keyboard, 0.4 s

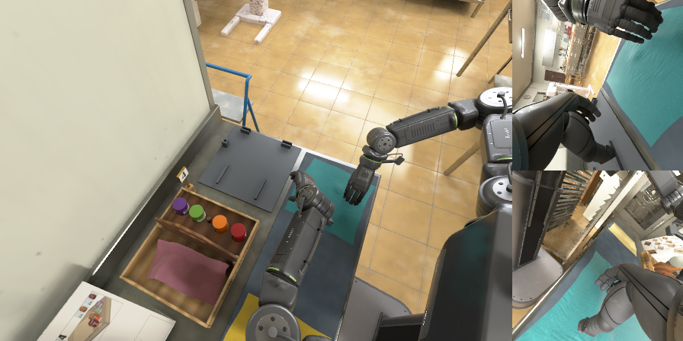R 316 817 403, 0 100 0, -48 0 -88, 58, tips 13 4 105, 18 75 106, 3 75 105, -11 75 102, -23 74 92. L 97 746 386, -44 87 23, -43 3 -90, 50, tips 13 -8 104, 18 -70 105, 3 -71 105, -11 -71 102, -23 -73 92. Base. Camera 857, -3 85 52, 100 3 0

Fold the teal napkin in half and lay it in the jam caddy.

R> a7 s17 e1 z15 thumb 0 -7 0 index 0 7 0 middle 0 7 0 ring 0 7 0 little 0 6 -2
